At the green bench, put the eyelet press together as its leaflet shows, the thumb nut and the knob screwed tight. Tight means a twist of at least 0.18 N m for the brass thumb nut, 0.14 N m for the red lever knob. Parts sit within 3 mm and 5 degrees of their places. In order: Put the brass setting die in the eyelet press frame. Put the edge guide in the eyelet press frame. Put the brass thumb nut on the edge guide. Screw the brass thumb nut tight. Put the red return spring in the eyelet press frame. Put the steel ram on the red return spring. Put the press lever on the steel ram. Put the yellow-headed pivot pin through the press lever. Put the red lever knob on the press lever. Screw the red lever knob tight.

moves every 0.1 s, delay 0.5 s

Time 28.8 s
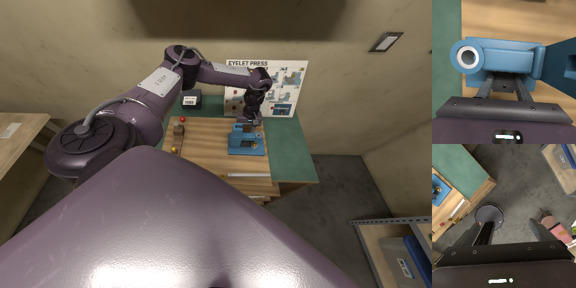C560 R617571252500600500577500436110e594495179 L539660353499598479400500505047e477562342 E540559

L499504499
L499505499
L499505499
L499504499
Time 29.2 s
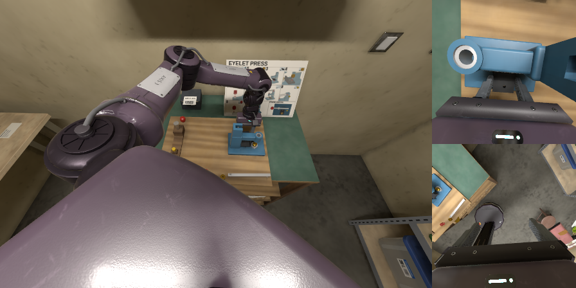C560 R617571252500600500577500436110e594495179 L539660353499598479400500504047e476562342 E540559

L499504499
L499504499
L499504499
hold
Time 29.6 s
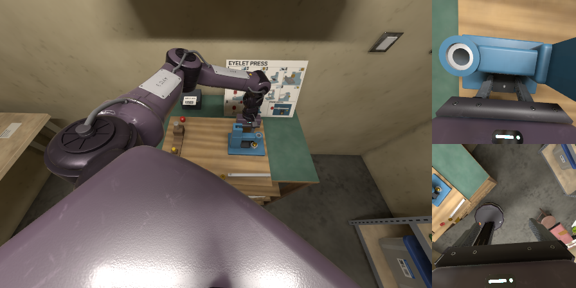C560 R617571252500600500577500436110e594495179 L539663353499598479400499504047e477563342 E540559

hold
hold
hold
L498499499
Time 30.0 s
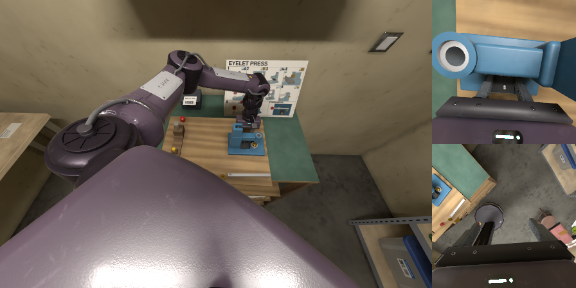C560 R617571252500600500577500436110e594495179 L539665353499598479400500504047e478565342 E540559

hold
hold
L498499499
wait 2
L498500499500500500517
hold
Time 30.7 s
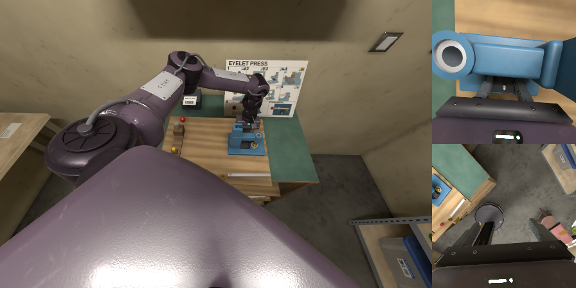C560 R617571252500600500577500436110e594495179 L539666353499598479400500504047e478565342 E540559

hold
hold
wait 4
L500492504
L501485508500501500480
